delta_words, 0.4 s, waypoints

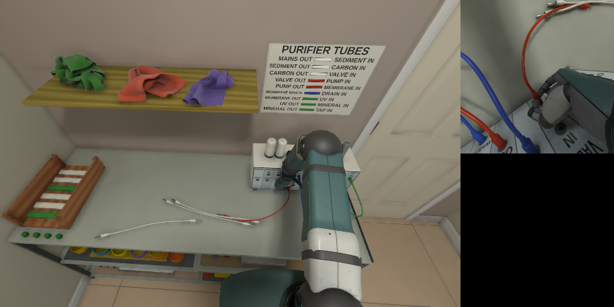R 304 916 590, 61 73 30, -76 65 -5, 0, tips 19 36 105, 18 58 107, 6 45 63. Base. Head 2 48. Camera 1794, 0 74 67, 100 0 0

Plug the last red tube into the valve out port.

R away 13 tipnear 3 cw 3 tipleft 1 close 1t500499500i500501500m500500500 B500500500
